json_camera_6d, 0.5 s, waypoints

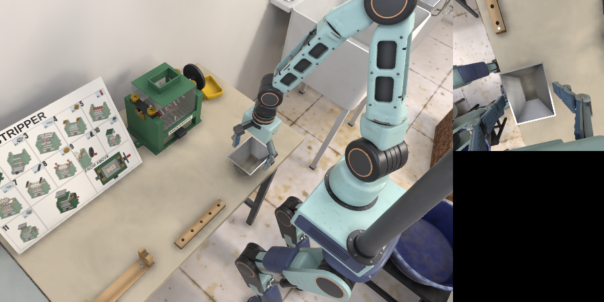R 78 11 1159, -13 60 79, -75 -58 31, 114. Base. Camera 1749, 13 -59 -80
{"arm": {"position": [0.078, 0.011, 1.159], "rotation": [-0.648, 0.553, -0.524, -0.750, -0.583, 0.312], "gripper": 0.114}, "base": [0.000, 0.000, 0.000]}

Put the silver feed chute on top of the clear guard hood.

{"arm": {"position": [0.078, 0.013, 1.161], "rotation": [-0.648, 0.553, -0.524, -0.750, -0.584, 0.311], "gripper": 0.074}, "base": [0.000, 0.000, 0.000]}
